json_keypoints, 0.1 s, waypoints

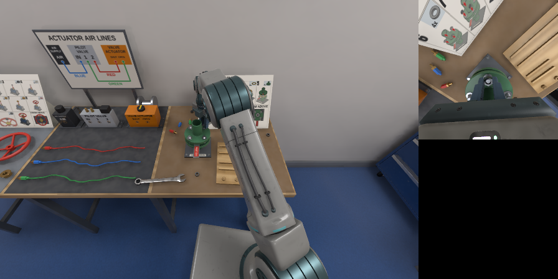R 622 277 138, 0 1 -100, -56 -83 0, 18. Base. Camera 1 162 741, 65 10 -75, 14 -99 0
{"arm": {"points": [622.6, 276.3, 257.9, 633.2, 292.8, 138.0, 611.7, 261.1, 137.9]}, "base": [0.0, 0.0, 0.000]}

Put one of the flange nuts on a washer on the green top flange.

{"arm": {"points": [622.9, 275.9, 256.1, 631.8, 281.4, 136.2, 614.3, 271.7, 136.1]}, "base": [0.3, 0.0, 0.000]}
